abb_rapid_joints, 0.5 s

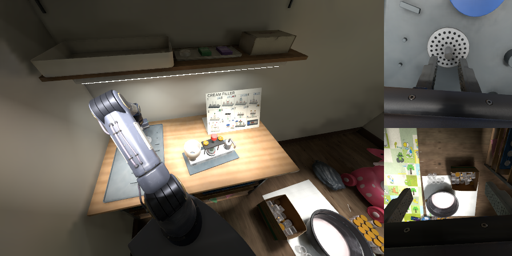R joints -20 -8 -25 102 -24 85 26, 326 -344 342, 0 0 -100, 47 88 0, 110. L joints 80 34 14 78 -19 51 9, 214 683 66, 0 0 -100, -93 36 0, 31. Torso joints 555. Base. Head 43 47. Camera 29 55 748, 50 46 -73, 68 -73 0
T_ROB_R: MoveAbsJ [-20.1,-8.1,-24.6,101.7,-23.6,84.7,25.9], vmax, fine, tool0;
T_ROB_R: g_MoveTo 110.0;
T_ROB_L: MoveAbsJ [80.2,33.8,14.1,78.4,-19.0,50.8,9.0], vmax, fine, tool0;
T_ROB_L: g_MoveTo 30.6;
Set_torso [555.2];
Set_base [0.0,0.0,0.0];
Set_head [42.9,47.2];

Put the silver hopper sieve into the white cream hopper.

T_ROB_L: MoveAbsJ [79.9,36.1,13.2,79.1,-19.6,47.7,9.4], vmax, fine, tool0;
